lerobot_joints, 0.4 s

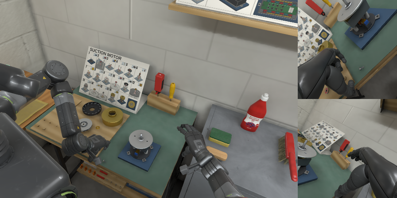R joints 95 53 -128 87 -136 -30 -134, 558 -184 152, 33 56 -76, 49 59 64, 96, tips 15 -12 123, 21 106 124, 4 106 125, -13 107 122, -28 104 102. L joints 88 23 -128 132 30 -91 123, 328 103 37, 3 13 -99, -100 -3 -3, 35, tips 16 -13 112, 15 -82 115, 6 -44 75, -10 -40 66, -22 -39 59. Torso joints 318. Base. Camera -17 -388 868, 63 44 -64, 62 -79 7
{"right_j1.pos": 95.5, "right_j2.pos": 53.0, "right_j3.pos": -127.5, "right_j4.pos": 86.7, "right_j5.pos": -135.7, "right_j6.pos": -30.2, "right_j7.pos": -134.2, "right_grip.pos": 100, "right_thumb_x.pos": 14.9, "right_thumb_y.pos": -12.1, "right_thumb_z.pos": 123.1, "right_index_x.pos": 21.1, "right_index_y.pos": 105.7, "right_index_z.pos": 124.2, "right_middle_x.pos": 4.0, "right_middle_y.pos": 106.3, "right_middle_z.pos": 125.3, "right_ring_x.pos": -12.5, "right_ring_y.pos": 106.7, "right_ring_z.pos": 121.6, "right_little_x.pos": -28.1, "right_little_y.pos": 104.4, "right_little_z.pos": 102.2, "left_j1.pos": 88.3, "left_j2.pos": 23.1, "left_j3.pos": -127.8, "left_j4.pos": 132.1, "left_j5.pos": 29.6, "left_j6.pos": -91.1, "left_j7.pos": 123.1, "left_grip.pos": 37, "left_thumb_x.pos": 15.5, "left_thumb_y.pos": -12.7, "left_thumb_z.pos": 111.9, "left_index_x.pos": 15.3, "left_index_y.pos": -82.3, "left_index_z.pos": 115.4, "left_middle_x.pos": 6.5, "left_middle_y.pos": -43.7, "left_middle_z.pos": 74.6, "left_ring_x.pos": -9.8, "left_ring_y.pos": -40.5, "left_ring_z.pos": 66.1, "left_little_x.pos": -21.6, "left_little_y.pos": -39.1, "left_little_z.pos": 59.3, "t1.pos": 317.5, "forward.pos": 0.0, "left.pos": 0.0, "turn_left.pos": 0.0}

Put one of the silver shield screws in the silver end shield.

{"right_j1.pos": 95.5, "right_j2.pos": 53.0, "right_j3.pos": -127.5, "right_j4.pos": 86.7, "right_j5.pos": -135.7, "right_j6.pos": -30.2, "right_j7.pos": -134.2, "right_grip.pos": 100, "right_thumb_x.pos": 14.9, "right_thumb_y.pos": -12.0, "right_thumb_z.pos": 123.1, "right_index_x.pos": 21.1, "right_index_y.pos": 105.6, "right_index_z.pos": 124.3, "right_middle_x.pos": 3.9, "right_middle_y.pos": 106.3, "right_middle_z.pos": 125.3, "right_ring_x.pos": -12.6, "right_ring_y.pos": 106.7, "right_ring_z.pos": 121.6, "right_little_x.pos": -28.2, "right_little_y.pos": 104.3, "right_little_z.pos": 102.2, "left_j1.pos": 87.5, "left_j2.pos": 26.2, "left_j3.pos": -126.6, "left_j4.pos": 131.9, "left_j5.pos": 25.5, "left_j6.pos": -82.7, "left_j7.pos": 122.3, "left_grip.pos": 12, "left_thumb_x.pos": 17.2, "left_thumb_y.pos": -30.4, "left_thumb_z.pos": 106.9, "left_index_x.pos": 17.1, "left_index_y.pos": -65.3, "left_index_z.pos": 108.2, "left_middle_x.pos": 6.5, "left_middle_y.pos": -43.7, "left_middle_z.pos": 74.7, "left_ring_x.pos": -9.9, "left_ring_y.pos": -40.5, "left_ring_z.pos": 66.3, "left_little_x.pos": -20.9, "left_little_y.pos": -38.5, "left_little_z.pos": 59.3, "t1.pos": 317.5, "forward.pos": -0.1, "left.pos": -0.1, "turn_left.pos": 0.0}
